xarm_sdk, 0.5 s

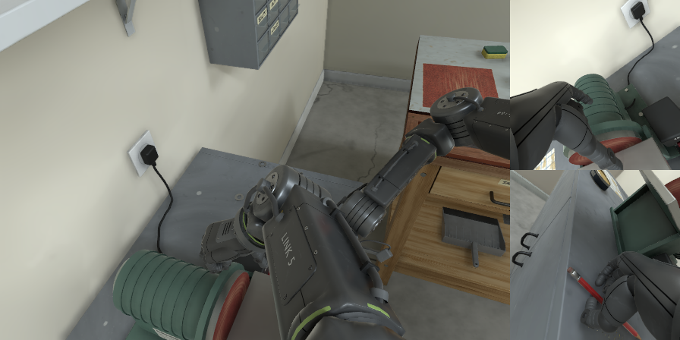R 420 -193 -3, 10 -8 -99, 63 78 0, 10, tips 14 23 90, 15 55 90, 5 37 63, -8 34 56, -18 33 50. L 559 -100 233, 0 0 -100, -100 0 0, 61, tips 13 11 103, 13 -89 104, 6 -37 63, -9 -33 55, -18 -32 51. Camera 431 153 719, 19 -66 -72, -98 -20 -8
right.set_servo_cartesian([420.1, -193.2, -3.4, 179.9, 7.1, 141.0])
right.set_gripper_position(107)
right.move_thumb(13.9, 23.4, 89.6)
right.move_index(14.7, 55.3, 90.0)
right.move_middle(5.5, 36.9, 62.7)
right.move_ring(-8.3, 33.6, 55.8)
right.move_little(-17.9, 32.7, 50.5)
left.set_servo_cartesian([559.4, -99.7, 233.0, 179.9, 0.1, -90.0])
left.set_gripper_position(642)
left.move_thumb(12.7, 10.6, 103.2)
left.move_index(13.0, -88.9, 103.9)
left.move_middle(5.5, -36.8, 62.7)
left.move_ring(-8.6, -33.5, 55.2)
left.move_little(-17.9, -32.5, 50.7)

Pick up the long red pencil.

right.set_servo_cartesian([419.1, -193.4, -7.5, 180.1, 7.1, 141.0])
right.set_gripper_position(0)
right.move_thumb(14.8, 31.1, 87.4)
right.move_index(15.7, 49.3, 88.9)
right.move_middle(5.5, 36.9, 59.7)
right.move_ring(-8.3, 33.6, 52.8)
right.move_little(-17.0, 32.7, 48.0)
left.set_servo_cartesian([560.0, -99.6, 232.5, 179.9, 0.1, -89.9])
left.set_gripper_position(640)
left.move_thumb(12.6, 10.3, 103.3)
left.move_index(13.6, -89.1, 104.2)
left.move_middle(5.3, -36.7, 63.1)
left.move_ring(-8.7, -33.4, 55.9)
left.move_little(-17.3, -32.4, 51.2)
